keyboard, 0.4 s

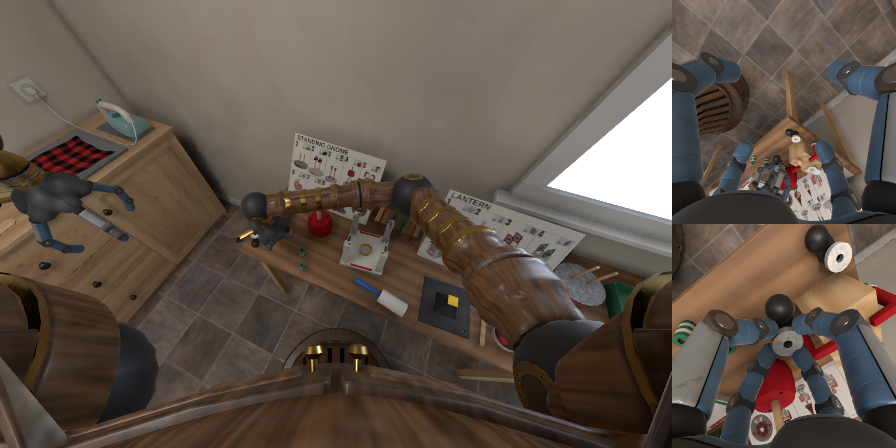R -231 758 443, -6 96 26, 21 -25 95, 31, tips 0 -23 177, 27 -1 179, 0 28 178, -23 -1 178. L -644 527 334, 0 100 0, -89 0 45, 130, tips 0 75 179, 74 0 179, 0 -74 179, -75 0 179. Base. Head 0 57. Camera 869, 0 84 54, 100 0 0

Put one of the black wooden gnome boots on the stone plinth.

R> d65 r37 w17 q1 x15
